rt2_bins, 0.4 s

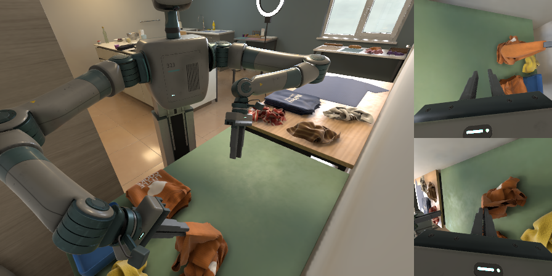R 647 -274 207, -8 63 -77, 10 -77 -64, 3. L 481 33 209, 34 -33 -88, 24 -87 43, 30. Base. Camera 932 -342 699, -72 40 -57, 51 86 -4

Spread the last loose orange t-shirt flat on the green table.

0 117 152 186 106 127 96 243 128 128 128 128 128 128 196 128 128 128
